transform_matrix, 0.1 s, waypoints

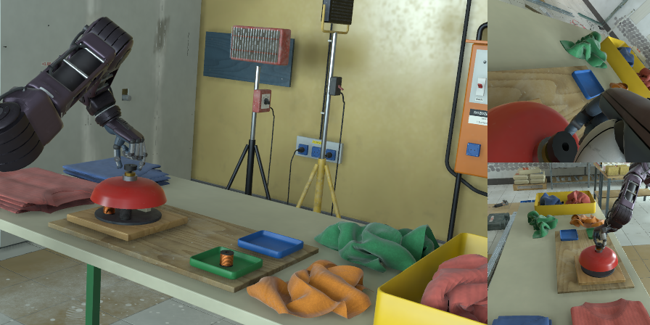R 536 -24 159, 0 0 -100, 41 -91 0, 23, tips 13 15 105, 12 63 105, 5 37 62, -8 34 55, -18 33 50. Base. Camera -644 -1062 505, 84 51 -20, 53 -84 7
matrix: 0.911 0.413 0.003 0.536 0.413 -0.911 -0.003 -0.024 0.001 0.004 -1.000 0.159; gripper: 0.023; thumb: 0.013 0.015 0.105; index: 0.012 0.063 0.105; middle: 0.005 0.037 0.062; ring: -0.008 0.034 0.055; little: -0.018 0.033 0.050
base: 0.000 0.000 0.000

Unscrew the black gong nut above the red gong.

matrix: 0.908 0.419 0.002 0.536 0.419 -0.908 -0.003 -0.026 0.001 0.004 -1.000 0.159; thumb: 0.012 0.015 0.105; middle: 0.006 0.036 0.062; little: -0.017 0.033 0.049
